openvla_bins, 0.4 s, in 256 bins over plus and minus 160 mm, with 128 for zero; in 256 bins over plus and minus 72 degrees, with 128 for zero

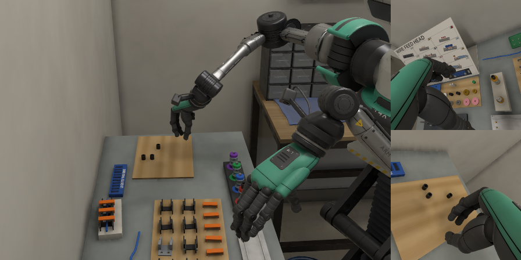R -41 12 1502, 0 89 46, -64 -35 68, 17, tips 15 30 125, 23 63 126, 6 63 125, -10 41 66, -22 39 59. L 121 145 810, 0 88 47, 90 -21 39, 96, tips 15 12 123, 21 -106 124, 4 -106 125, -13 -107 122, -28 -104 102. Base. Camera 827, 0 -89 -47

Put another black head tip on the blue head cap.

84 119 185 128 128 128 46 128 128 128 128 128 128 128 128 128 128 128 128 128 128 128 128 128 128 128 128 128 255 128 128 128 128 128 128 128 128 128 128 128 128 128 128 128 128 128 128
